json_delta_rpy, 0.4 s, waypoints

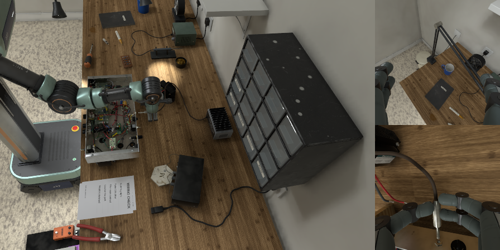R 623 -261 112, 2 26 -96, -2 -96 -26, 6, tips 0 -13 130, 12 9 132, -12 10 131. L 429 605 612, 51 52 -69, 74 -68 3, 126, tips 0 75 145, 12 -74 147, -12 -74 147. Camera 536 -969 1056, 20 54 -82, 97 -21 11

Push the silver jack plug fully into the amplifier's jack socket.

{"right": {"position": {"x": -23.3, "y": 0.9, "z": -0.7}, "rotation": {"roll": 12.3, "pitch": -0.1, "yaw": 0.0}, "grip": 0.00, "thumb": {"thumb_x": 0.0, "thumb_y": 22.4, "thumb_z": -18.4}, "index": {"index_x": 0.0, "index_y": -24.0, "index_z": -20.0}, "middle": {"middle_x": 0.0, "middle_y": -16.0, "middle_z": -10.0}}, "left": {"position": {"x": -0.5, "y": -0.1, "z": 0.3}, "rotation": {"roll": 0.1, "pitch": -0.1, "yaw": 0.0}}}
